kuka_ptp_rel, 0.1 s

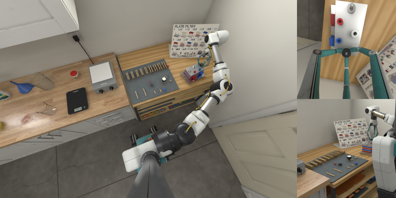R joints 85 70 -68 59 80 -101 5, 514 -733 116, 0 1 -100, 95 -30 -1, 25, tips 0 -19 198, 16 9 199, -16 10 199. Torso joints 334. Base. Camera 71 -34 973, 34 -12 -93, -36 -93 -1

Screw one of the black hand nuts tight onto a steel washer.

PTP_REL {A1 -0.34, A2 0.01, A3 0.60, A4 -0.10, A5 -0.02, A6 -0.06, A7 5.81}
GRIP(9.9)
